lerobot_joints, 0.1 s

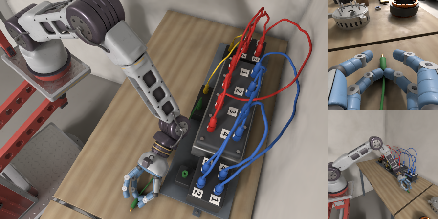R joints 85 54 92 -77 65 -125, 132 -639 28, -88 -13 -46, -13 99 -3, 33, tips 18 -25 147, 18 25 147, -18 7 144, -18 -8 143. Torso joints 361. Base. Camera 30 -827 852, 41 34 -85, 64 -77 1
{"j1.pos": 85.0, "j2.pos": 54.3, "j3.pos": 92.3, "j4.pos": -76.7, "j5.pos": 65.5, "j6.pos": -125.4, "grip.pos": 26, "thumb_x.pos": 18.4, "thumb_y.pos": -24.5, "thumb_z.pos": 146.7, "index_x.pos": 18.4, "index_y.pos": 24.6, "index_z.pos": 146.8, "middle_x.pos": -18.4, "middle_y.pos": 7.2, "middle_z.pos": 143.8, "ring_x.pos": -18.4, "ring_y.pos": -7.5, "ring_z.pos": 143.5, "t1.pos": 361.4, "forward.pos": 0.0, "left.pos": 0.0, "turn_left.pos": 0.0}

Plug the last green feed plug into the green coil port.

{"j1.pos": 85.4, "j2.pos": 52.4, "j3.pos": 93.0, "j4.pos": -75.4, "j5.pos": 64.0, "j6.pos": -126.2, "grip.pos": 26, "thumb_x.pos": 18.4, "thumb_y.pos": -24.6, "thumb_z.pos": 146.7, "index_x.pos": 18.4, "index_y.pos": 24.8, "index_z.pos": 146.7, "middle_x.pos": -18.4, "middle_y.pos": -11.3, "middle_z.pos": 133.2, "ring_x.pos": -18.4, "ring_y.pos": 11.0, "ring_z.pos": 132.9, "t1.pos": 361.4, "forward.pos": -0.1, "left.pos": 0.0, "turn_left.pos": 0.0}
